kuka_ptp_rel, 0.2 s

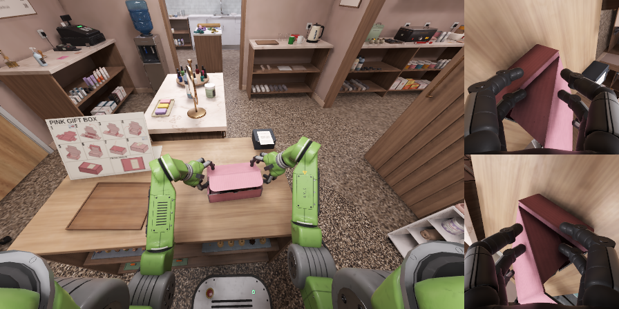R joints 5 -22 73 76 159 131 -73, 530 -129 114, 37 40 -84, -74 -42 -53, 52, tips 18 -34 147, 18 34 146, -18 34 146, -18 -34 147. L joints -2 -33 73 87 160 114 -55, 517 104 106, 50 -33 -80, 73 -33 60, 53, tips 18 35 146, 18 -34 146, -18 -32 146, -18 34 146. Torso joints 615. Base. Camera 111 -1 663, 69 -1 -73, -2 -100 0

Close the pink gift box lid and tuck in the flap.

R: PTP_REL {A1 -0.01, A2 0.14, A3 -0.06, A4 -0.13, A5 0.01, A6 -0.03, A7 0.02}
R: GRIP(52.6)
L: PTP_REL {A1 0.11, A2 0.32, A3 -0.20, A4 -0.34, A5 0.18, A6 -0.23, A7 -0.03}
L: GRIP(52.8)
L: SET_middle({middle_x 0.0, middle_y -0.5, middle_z 1.5})
